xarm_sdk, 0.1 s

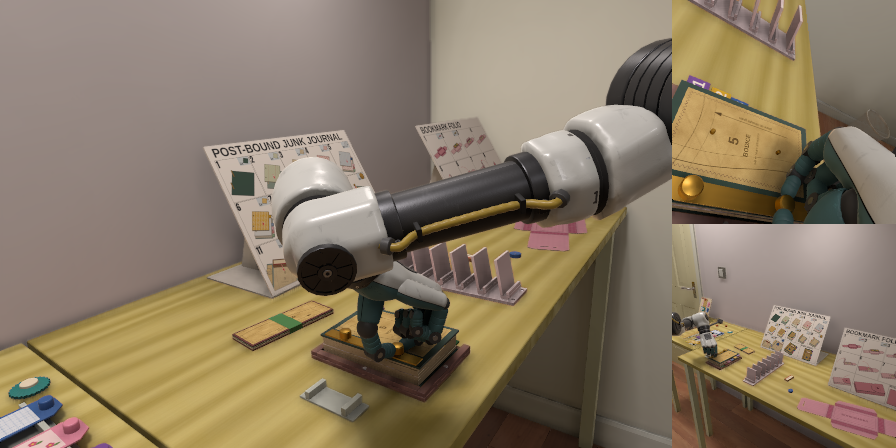R 481 -336 812, 0 0 -100, -90 -43 0, 3, tips 16 34 106, 19 58 108, 6 45 63, -10 43 56, -22 42 51. Base. Camera 587 124 1092, -9 -96 -25, -99 10 -5
arm.set_servo_cartesian([481.0, -336.3, 811.8, -179.9, -0.1, -64.6])
arm.set_gripper_position(23)
arm.move_thumb(16.5, 34.0, 105.9)
arm.move_index(18.5, 57.9, 107.7)
arm.move_middle(6.2, 45.2, 62.8)
arm.move_ring(-10.1, 43.4, 55.7)
arm.move_little(-21.9, 41.9, 51.2)
base.move(0.0, 0.0, 0.0)

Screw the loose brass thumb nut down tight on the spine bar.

arm.set_servo_cartesian([481.8, -336.2, 811.8, -179.9, -0.1, -63.3])
arm.set_gripper_position(53)
arm.move_thumb(16.4, 30.5, 106.4)
arm.move_index(18.5, 60.5, 107.7)
arm.move_middle(6.2, 44.5, 62.4)
arm.move_ring(-10.4, 42.8, 55.8)
arm.move_little(-21.3, 41.4, 51.6)
